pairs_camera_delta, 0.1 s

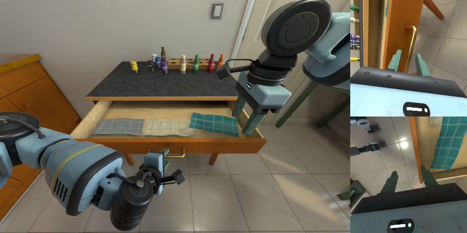R 188 12 330, 0 75 66, -1 -66 75, 60. L -35 155 442, 25 -9 96, 0 100 10, 38. Base. Head 0 42. Camera 1191, 0 -74 -67

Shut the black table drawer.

R: position x=+0 y=+0 z=+0 | L: position x=+3 y=+0 z=+10 rotation rx=+5.0 ry=+0.0 rz=+0.0 | base forward=+0 left=+0 turn_left=+0.0
